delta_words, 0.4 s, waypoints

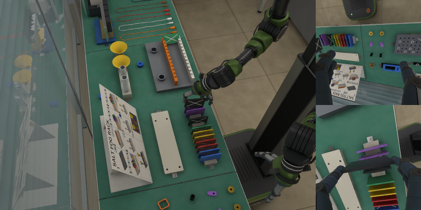R 185 1151 804, -9 99 12, 100 9 4, 102, tips 0 -58 145, 12 53 147, -12 69 147. L 355 928 342, -18 96 22, 5 23 -97, 126, tips 0 75 145, 12 -74 147, -12 -74 147. Base. Camera 1299, 0 83 56, 100 0 0

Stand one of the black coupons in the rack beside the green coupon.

R left 78 up 21 away 135 tipaway 4 cw 4 tipleft 23 close 15t500517501i500476499m500500500 L away 1 B500500500
